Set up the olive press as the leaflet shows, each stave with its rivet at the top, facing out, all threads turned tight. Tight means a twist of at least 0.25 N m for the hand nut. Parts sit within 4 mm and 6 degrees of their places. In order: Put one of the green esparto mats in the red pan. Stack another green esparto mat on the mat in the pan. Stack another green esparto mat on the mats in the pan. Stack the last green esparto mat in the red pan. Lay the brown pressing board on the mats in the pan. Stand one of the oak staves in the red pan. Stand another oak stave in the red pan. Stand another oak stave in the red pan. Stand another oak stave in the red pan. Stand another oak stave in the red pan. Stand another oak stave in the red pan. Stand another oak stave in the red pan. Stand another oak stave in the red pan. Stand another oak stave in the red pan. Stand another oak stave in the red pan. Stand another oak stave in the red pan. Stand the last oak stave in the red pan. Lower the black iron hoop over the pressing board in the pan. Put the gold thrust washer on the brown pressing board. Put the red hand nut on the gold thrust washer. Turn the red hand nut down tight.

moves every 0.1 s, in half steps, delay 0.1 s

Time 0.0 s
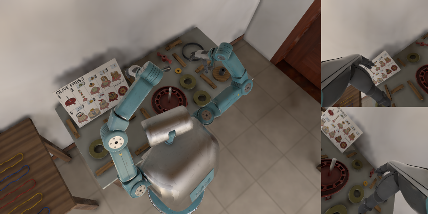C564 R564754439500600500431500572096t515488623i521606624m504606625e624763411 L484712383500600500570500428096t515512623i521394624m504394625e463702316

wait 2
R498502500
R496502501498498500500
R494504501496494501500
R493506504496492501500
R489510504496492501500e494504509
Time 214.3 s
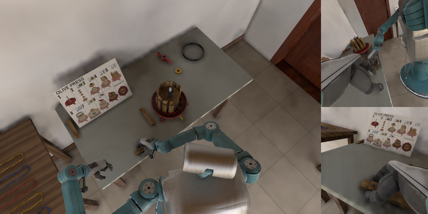C564 R478838338460587470440500580024t515520624i515574625m506543574e582799355 L441791295527594479437500422020t515477624i515428626m506457574e438756225

hold
Rt500502500i500498500
Rt500504500i500496500
Ri500496500
Rt500504500i500496500
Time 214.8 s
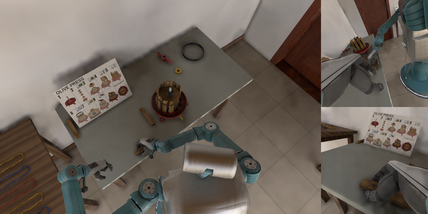C564 R478838338460587470440500580020t515522624i515572625m506543574e583800355 L441791295527594479437500422020t515477624i515428626m506457574e438756225

Rt500503500i500496500
Rt500503500i500496500
Rt500503500i500496500
Rt500503500i500495500
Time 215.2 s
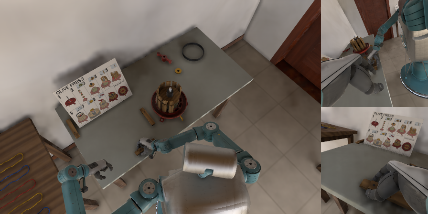C564 R478838338460587470440500580014t515526624i515567626m506543574e583800355 L441791295527594479437500422020t515477624i515428626m506457574e438756225

Rt500499500i500499500
Rt500503499i500496499m500500499
Rt500504499m500500497
Rt500506499i500495499
Rm500500497
R502488502502500498500m500500497
R505474503505500493500m500500497
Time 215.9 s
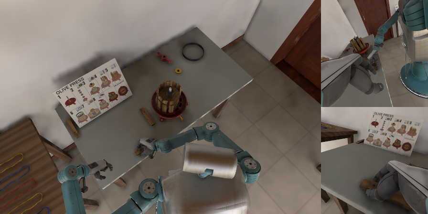C564 R478838338460587470440500580013t515527624i515566625m507543571e583800355 L441791295527594479437500422020t515477624i515428626m506457574e438756225

R507456505508500490500m500500497
R509446506510500488500
R517444511509500486500
R520444516509500486500e493448516
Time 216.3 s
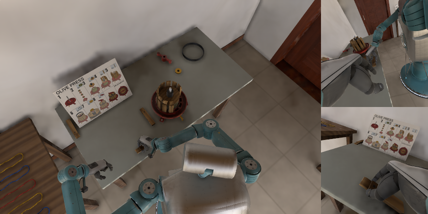C564 R481827340468592476440499580013t515527624i515566626m507544567e580791357 L441791295527594479437500422020t515477624i515428626m506457574e438756225

R524448519509500486500e500440518
R529452523509500486500e504428522
R536458525511500485500e510434520
R536464525509498486500e513448516
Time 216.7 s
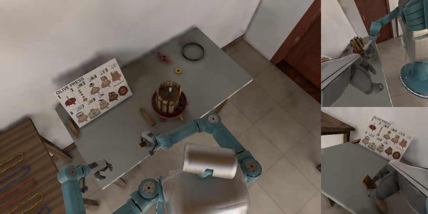C564 R487817345477596484440499580013t515527624i515566626m507544567e581778361 L441791295527594479437500422020t515477624i515428626m506457574e438756225

R531472522508500488500e515454511
R524482517506500491500e510454508
R512492510e505468505
hold
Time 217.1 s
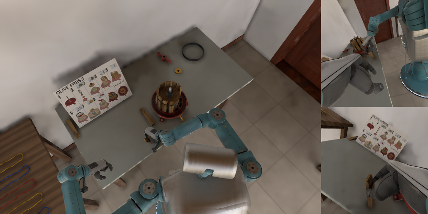C564 R492813348483598488440500580013t515527624i515566625m507544567e583771363 L441791295527594479437500422020t515477624i515428626m506457574e438756225

R500498500
hold
hold
Rt501507499i502492498m500501498
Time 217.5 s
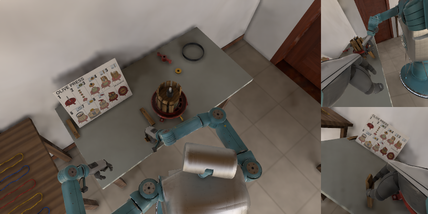C564 R493813349483598488440500580013t515527624i515566626m507544567e584769363 L441791295527594479437500422020t515477624i515428626m506457574e438756225

Rt501508498i502491497
R500496500t501509498i501490497m500500497
R500492500t501510498m500501498
R508478498i501491498m500501498
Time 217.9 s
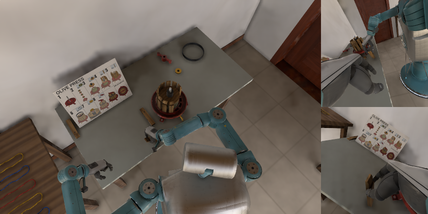C564 R493813349483598488440500580013t515527624i515565625m507544564e584769363 L441791295527594479437500422020t515477624i515428626m506457574e438756225

R520462498498502502500e518464507
R549454498495508507500e546452517
R577452498494512509500e572464524
R595454505492514510500e591482524
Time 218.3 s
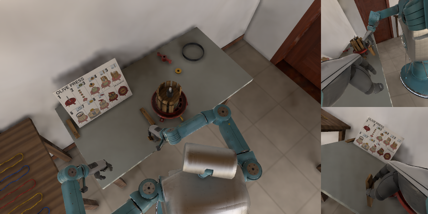C564 R502804348478597486444499583013t515527624i515566625m507545563e593762367 L440791295527594479437500422020t515477624i515428626m506457574e438756225

R600454512492514512500e602490520
R601456522492514512500e607506515
R599460533492514512500e614514507
R597464545492514512500
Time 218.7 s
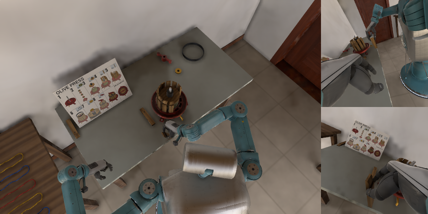C564 R520795351469594484452499588013t515527624i515566625m507545563e609761370 L441791295527594479437500422020t515477624i515428626m506457574e438756225

R595466552494514511500
R588470561494514511500
R582474571494514511500
R575478578495516513500
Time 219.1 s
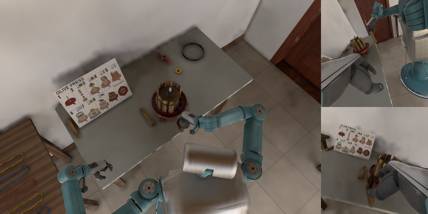C564 R541787365458589484462499593013t515527624i515566625m507545563e640765366 L441791295527594479437500422020t515477624i515428626m506457574e438756225

R568482584495516513500
R561486589497514513500e570512463
R553488597497514513500e555508468
R542492602497514515500
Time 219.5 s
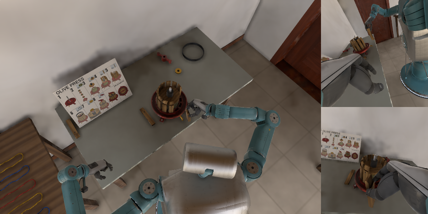C564 R552784382449585486471499596013t515527624i515566625m507545563e652768360 L441791295527594479437500422020t515477624i515428626m506457574e438756225

R532498604497516515500
R520504606499516515500
R508506607499516515500
R493512604499514515500
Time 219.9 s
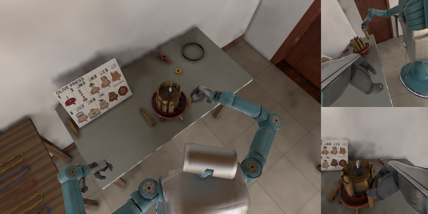C564 R557784407438577490483499599013t515527624i515566625m507545563e655772358 L441791295527594479437500422020t515477624i515428626m506457574e437756225

R479516594500514512500e460514523
R466524562500510508500e460512523
R455526528501506504500e463512518
R458524507
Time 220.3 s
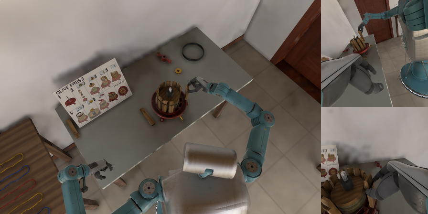C564 R552788421432573494489499599013t515527624i515566625m507545563e649774361 L441791295527594479437500422020t515477624i515428626m506457574e437756225

R467518499
R483512497
hold
hold
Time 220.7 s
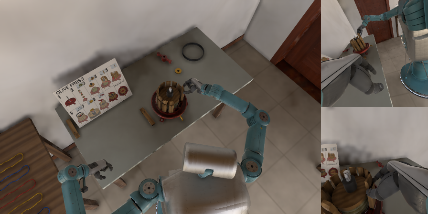C564 R547791421432573495490498600013t515527624i515566625m507545563e644776363 L440791295527594479437500422020t515477624i515428626m506457574e438756225

R500498500500500502500
hold
hold
R500502500
